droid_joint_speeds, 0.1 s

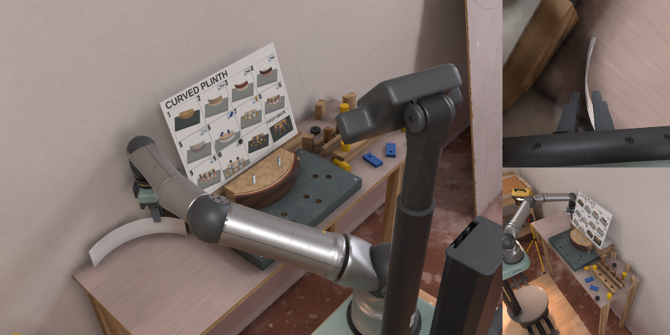R joints 138 -69 111 65 62 81 -61, 685 141 919, 0 0 -100, -69 72 0, 16. Torso joints 506. Base. Camera -334 694 1958, 58 -52 -63, -71 -70 -7

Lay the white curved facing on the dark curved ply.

[0.00, -0.04, 0.02, 0.02, 0.02, -0.05, -0.01, 0.86, 0.000, 0.000, 0.000, 0.00]
